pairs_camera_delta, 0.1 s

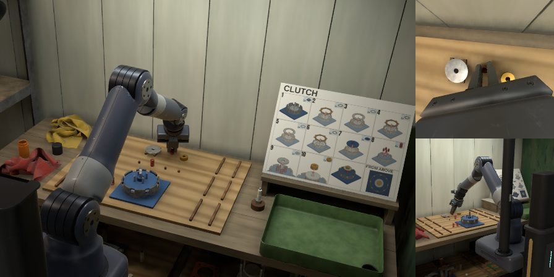R -131 37 1765, -9 56 82, 99 1 11, 13. Base. Camera 938, 6 -87 -49

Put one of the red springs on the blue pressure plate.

position x=+0 y=-21 z=-16 rotation rx=+0.1 ry=+0.0 rz=+0.0 grip=-3 | base forward=+0 left=+0 turn_left=+0.0
